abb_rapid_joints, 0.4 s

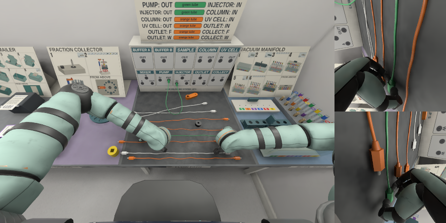R joints 61 68 -93 129 62 -123 113, 377 -343 853, -9 -70 -71, 99 0 -12, 8, tips 14 25 91, 14 55 92, 5 37 62. L joints 86 27 -108 112 101 -136 144, 386 147 853, -9 71 -70, -99 0 13, 7, tips 15 -26 91, 15 -54 91, 6 -37 62. Torso joints 269. Base. Head 0 46. Camera 124 -1 1390, 62 0 -78, 0 -100 0
T_ROB_R: MoveAbsJ [61.0,67.9,-93.3,128.9,61.6,-123.3,113.1], vmax, fine, tool0;
T_ROB_R: g_MoveTo 8.1;
T_ROB_R: Set_thumb [14.3,25.3,90.9];
T_ROB_R: Set_index [14.4,55.3,91.5];
T_ROB_R: Set_middle [5.4,36.7,62.1];
T_ROB_L: MoveAbsJ [86.3,27.4,-107.6,112.0,100.5,-136.0,144.1], vmax, fine, tool0;
T_ROB_L: g_MoveTo 6.9;
T_ROB_L: Set_thumb [14.8,-25.6,90.8];
T_ROB_L: Set_index [14.7,-53.6,91.3];
T_ROB_L: Set_middle [5.7,-36.5,62.1];
Set_torso [269.0];
Set_base [0.0,0.0,0.0];
Set_head [0.1,45.9];

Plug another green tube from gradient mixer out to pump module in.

T_ROB_R: MoveAbsJ [60.9,67.9,-93.5,128.8,61.7,-123.1,112.9], vmax, fine, tool0;
T_ROB_R: g_MoveTo 2.2;
T_ROB_R: Set_thumb [14.3,27.8,90.9];
T_ROB_R: Set_index [14.8,47.7,91.4];
T_ROB_R: Set_middle [5.4,36.7,62.2];
T_ROB_L: MoveAbsJ [86.3,27.4,-107.7,112.1,100.6,-136.0,143.9], vmax, fine, tool0;
T_ROB_L: g_MoveTo 5.1;
T_ROB_L: Set_thumb [14.8,-24.0,89.9];
T_ROB_L: Set_index [14.8,-50.4,91.0];
T_ROB_L: Set_middle [5.7,-36.6,61.8];
Set_base [-0.2,0.2,0.0];
